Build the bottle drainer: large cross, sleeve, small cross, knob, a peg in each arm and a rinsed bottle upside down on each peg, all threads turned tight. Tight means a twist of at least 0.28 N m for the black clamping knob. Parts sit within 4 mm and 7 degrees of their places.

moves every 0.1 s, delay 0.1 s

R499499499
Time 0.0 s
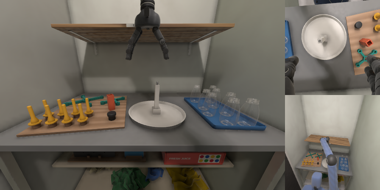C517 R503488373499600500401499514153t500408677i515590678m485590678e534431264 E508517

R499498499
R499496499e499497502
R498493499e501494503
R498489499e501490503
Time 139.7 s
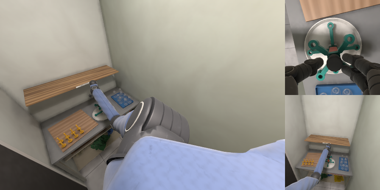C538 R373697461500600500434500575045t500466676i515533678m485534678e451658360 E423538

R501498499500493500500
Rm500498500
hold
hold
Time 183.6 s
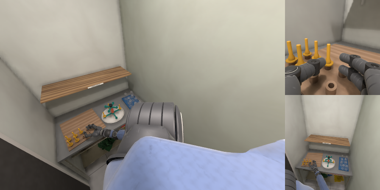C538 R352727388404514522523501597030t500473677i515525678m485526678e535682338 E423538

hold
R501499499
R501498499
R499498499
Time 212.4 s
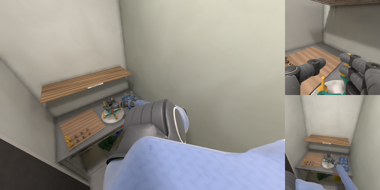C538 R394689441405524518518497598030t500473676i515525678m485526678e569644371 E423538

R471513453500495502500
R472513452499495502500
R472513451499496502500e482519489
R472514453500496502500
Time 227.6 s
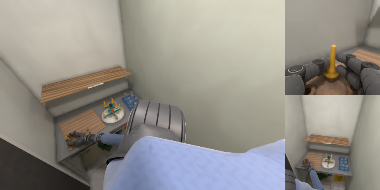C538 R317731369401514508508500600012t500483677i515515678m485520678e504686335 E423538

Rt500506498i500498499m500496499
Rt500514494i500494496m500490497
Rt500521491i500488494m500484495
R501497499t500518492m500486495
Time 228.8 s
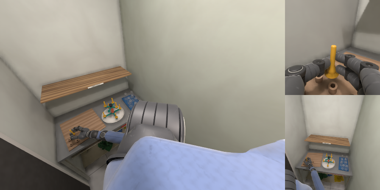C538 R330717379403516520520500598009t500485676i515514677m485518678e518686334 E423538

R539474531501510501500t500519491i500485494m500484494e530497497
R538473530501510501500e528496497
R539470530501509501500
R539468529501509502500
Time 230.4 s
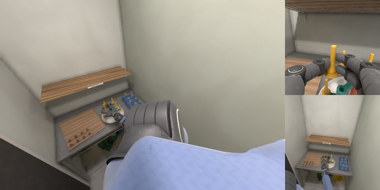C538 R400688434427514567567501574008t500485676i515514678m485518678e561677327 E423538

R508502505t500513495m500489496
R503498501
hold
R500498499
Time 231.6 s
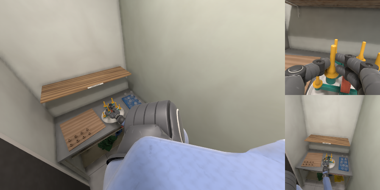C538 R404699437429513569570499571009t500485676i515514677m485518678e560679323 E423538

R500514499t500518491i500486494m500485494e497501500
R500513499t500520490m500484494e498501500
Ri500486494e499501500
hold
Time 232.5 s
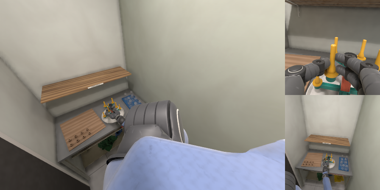C538 R404699437429514569570499571010t500484676i515514678m485518678e560679323 E423538

Rt500497500i500504500m500504500
Rt500491500i500509500m500509500
R502498497t500483500i500517500m500519500
R504498495t500477500i500523500m500529499
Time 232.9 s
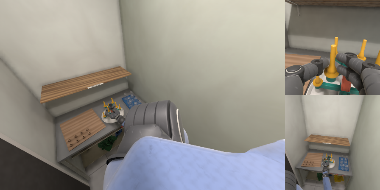C538 R404699436429514569570499571019t500479677i515519678m485522678e560679323 E423538

R508495491t500480500i500521501m500520500
R513490487t500487500i500514500m500508500
R521478483500501501500i500507500e522492490
R528472483500503501500e525492485
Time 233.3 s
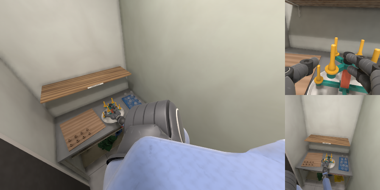C538 R408697433429514569570499571067t500455677i515543678m485547678e564678320 E423538

R534489497501510500500e509503474
R539512514501518500500e488514464
R539525523501521501500e474520464
R537529526501522501500e466521468
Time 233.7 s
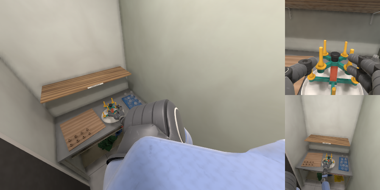C538 R422693433440514579580499560070t500453677i515545678m485546678e568679309 E423538

R537530527501523500500
R538530527501523500500
R539530526501523500500
R538530526501523500500e451516491
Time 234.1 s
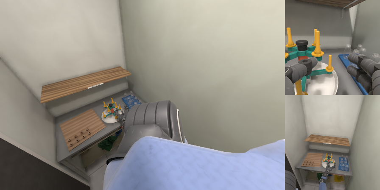C538 R441706445468512594595499532070t500453677i515545678m485546678e554687296 E423538

R538530526501523501500e449514498
R538530527502523501500
R537529527502523500500
R534526524501521500500
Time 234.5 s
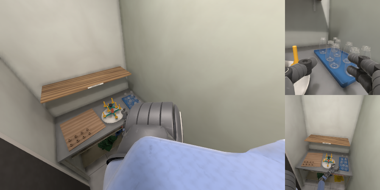C538 R461721458504509600600500496070t500453677i515545678m485546678e528694295 E423538

R527520518501516500500
R517512511501511500500
R508504505
R503499501
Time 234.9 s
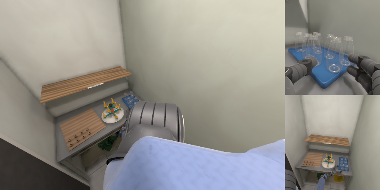C538 R472729465524507597597500476070t500453677i515545678m485546678e516695299 E423538

R501498500
hold
hold
hold
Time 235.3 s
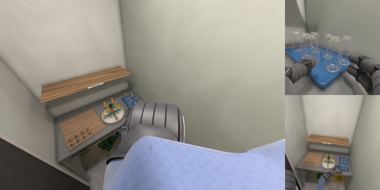C538 R472729465525507597597500475070t500453677i515545678m485546678e515695299 E423538

R504499508e500498512
R508499518500501500500e499497520
R511500527
R512501530
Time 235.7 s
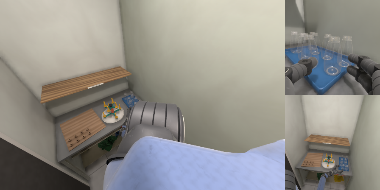C538 R474730469525507597597500475070t500453677i515545678m485546678e515694303 E423538

R509500526
R505498518
R503498507
hold
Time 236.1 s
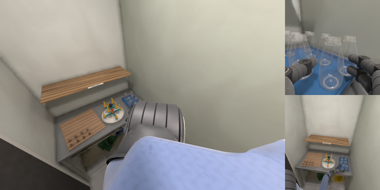C538 R477731481526507596597500474070t500453677i515545678m485546678e514693311 E423538

R501498499
hold
hold
hold
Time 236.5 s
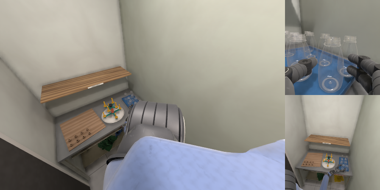C538 R478731481525507596597500474070t500453677i515545678m485546678e514693312 E423538

R500497497
R499495496
hold
hold
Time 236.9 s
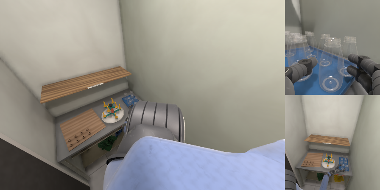C538 R477730481525507596597500475070t500453677i515545678m485546678e514693311 E423538

hold
Rt500505500i500495500m500495500
hold
R501498499t500505500i500495500m500495500
Rt500505500i500495500m500495500
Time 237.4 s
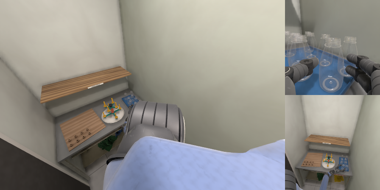C538 R477730481525507596597500474062t500457677i515542678m485542678e514693311 E423538

Rt500505500i500495500m500495500
Rt500505500i500495500m500495500
Rt500501500i500495500m500495500
Ri500495500m500501500
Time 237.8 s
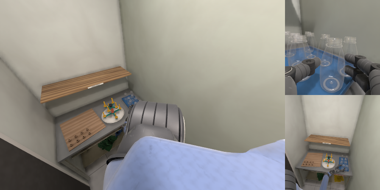C538 R477730481525507596597500474053t500461677i515536678m485538678e514693311 E423538

Ri500495500m500501500
Ri500495500
Rt500502500i500499500m500499500
Rt500505499i500498499m500496499
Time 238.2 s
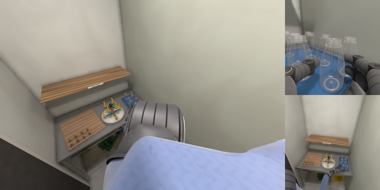C538 R477730481525507596597500474052t500461677i515532678m485538678e514693311 E423538

Rt500509498i500496499m500494499
Rt500510498i500493499m500493499
Ri500493498
Rt500509498i500492498m500492499
R500497499
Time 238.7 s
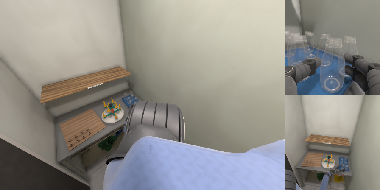C538 R477730481525507596597500474049t500463676i515532678m485537678e514693311 E423538

R499490498500500499500
R500481495500499497500
R508476484500498494500e523500492
R516474472500498491500e536500484
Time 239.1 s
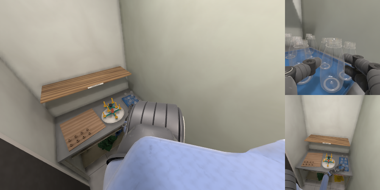C538 R478724478524507597597495476049t500463676i515531678m485536678e520693308 E423538

R521472463501498490500e541499476
R517469459501497488500e540497474
R501466460500497481500e531496481
R481465464500497474500
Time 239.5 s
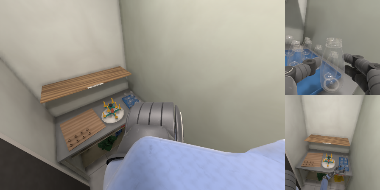C538 R484712463522504598596479480049t500463676i515531678m485536678e533692300 E423538

R468466470499497471500
R460468474498497470500
R455470477498498470500
R452472478499498470500e482502512
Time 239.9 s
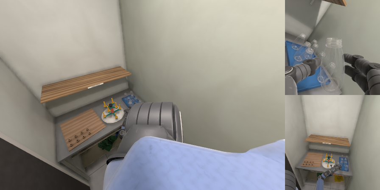C538 R466697450517499599575435487048t500463676i515531678m485536678e536692297 E423538

R451474479499498471500e480502514
R450476481498498471500e475503513
R450478482498499470500e471503512
R449480482498499470500e467503508
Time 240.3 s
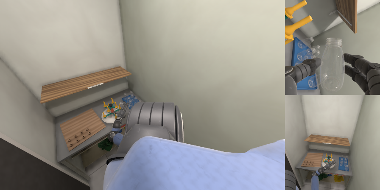C538 R447688442513496599544411491048t500463676i515531678m485536678e529693301 E423538

R448481483497498470500e459505494
R448483483497498470500e458504493
R447485482498498469500e461502502
R447486484498498468500e457501494
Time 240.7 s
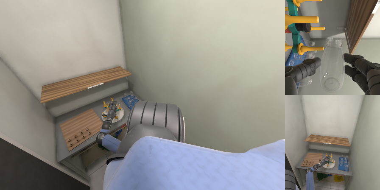C538 R423681435509496600499400496048t500463676i515531678m485536678e512695300 E423538

R447488485498499468500e455500492
R447490484498499468500
R447492485498498466500e458496496
R447494486498498464500e457495492
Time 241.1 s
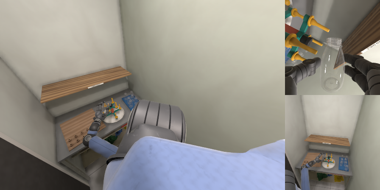C538 R399677429505496600451413499048t500463676i515531678m485536678e494694299 E423538

R447499486498498462500
R449504489498498460500
R459512496499498459500e469492504
R472520504500499460500e478494503
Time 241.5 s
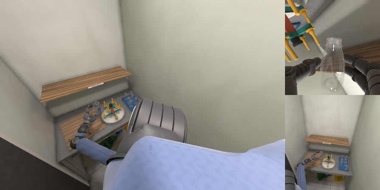C538 R374680425501498600407463500048t500463676i515531678m485536678e473691299 E423538

R498527515501500471500e499498512
R523530525502500484500
R537528529503501493500
R537523526503501498500
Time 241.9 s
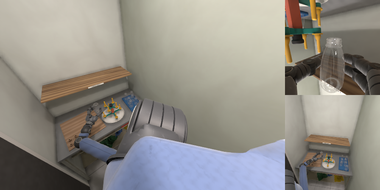C538 R378692433501495600400492500048t500463676i515531678m485536678e475691303 E423538

R522513516502501496500
R507504505501500493500
R500499499500500495500
hold
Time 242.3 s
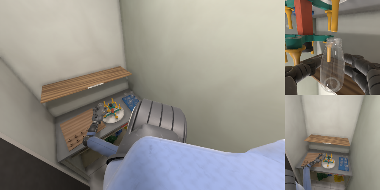C538 R385697439501492600400500501048t500463676i515531678m485536678e482691308 E423538

hold
hold
hold
R501508498
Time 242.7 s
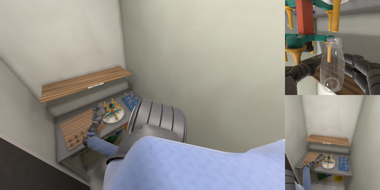C538 R385697439501493600400500501048t500463676i515531678m485536678e481691308 E423538

R501518497499500501500
R500528497
R500534498
R501529499
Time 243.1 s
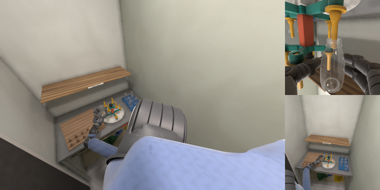C538 R385707438501493600400499501048t500463676i515531678m485536678e480691307 E423538

R501520499
R500512499
R500508498
R500503498
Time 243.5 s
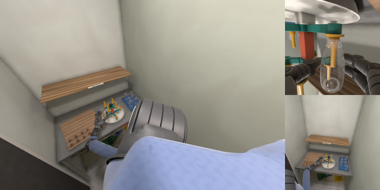C538 R385716438501493600400499501048t500463676i515531678m485536678e477691306 E423538

R501500499
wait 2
Rt500506499i500495499m500495499
R500497499t500502500i500498500m500498500
Rt500499500i500501500m500501500
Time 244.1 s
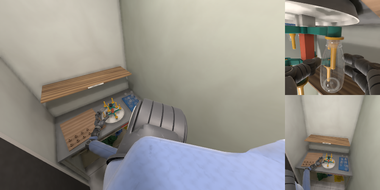C538 R385717438501494600400499501049t500463677i515531678m485537678e477691306 E423538

Rt500498500i500502500m500502500
Rt500497500i500503500m500503500
R501498498t500496500i500504500m500504500
R501499497t500492500i500512500m500508500
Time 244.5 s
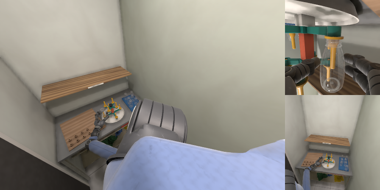C538 R385717438501494600400499501055t500460677i515534678m485539678e477691306 E423538

R501499494t500494500m500506500
R501498486
R502496478501500501500
R509490470503498504500
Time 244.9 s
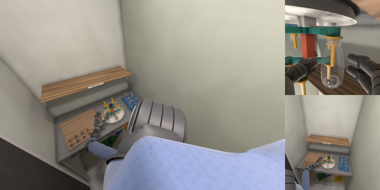C538 R385717433501494600400498501069t500453677i515545678m485545678e478692302 E423538

R518481465505496506500
R528471468507493505500
R536463477509491504500
R547465490507489512500e576502508
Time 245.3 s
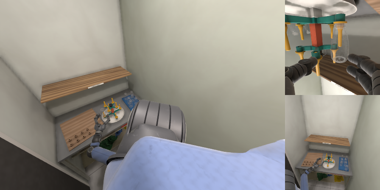C538 R396705420492485599401491491070t500453677i515545678m485545678e502695297 E423538

R552472501504488521500
R556479509501488527500
R556485514498489530500
R554490518496490532500
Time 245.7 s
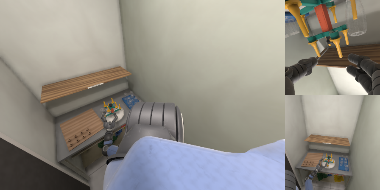C538 R419695423482480596414455475070t500453677i515545678m485546678e531693297 E423538

R550494520495491532500
R548497522495492532500
R545499524494492533500
R541502524493492532500e523493499
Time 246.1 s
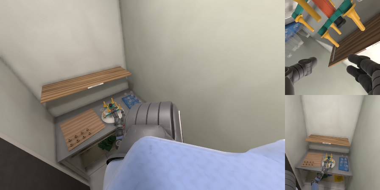C538 R437694432480478596445422471070t500453677i515545678m485546678e544690296 E423538

R539504524492493532500e518494499
R537506525492494532500
R534507526492494532500
R531509526492494532500
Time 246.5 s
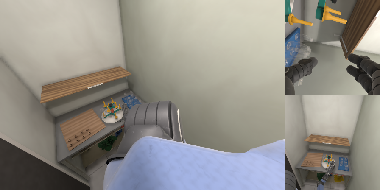C538 R456697445481480596499402479070t500453677i515545678m485545678e552688293 E423538

R529510526491495533500
R525511526491496533500
R522513525491496532500
R518515525490497532500
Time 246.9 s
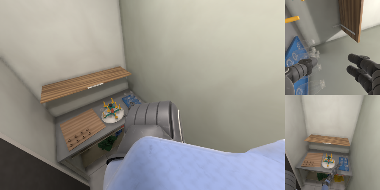C538 R466702456483482597543410491070t500453677i515545678m485546678e550688292 E423538

R514516525490498532500
R508518523490499532500
R503520522489499532500e470507505
R495523519489501532500e463508506
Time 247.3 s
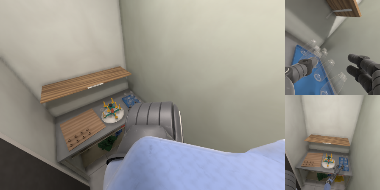C538 R471711467487489599581442504070t500453677i515545678m485546678e541691292 E423538

R486526516489503531500
R472529510488505526500
R464529505488506522500
R477519503492505518500
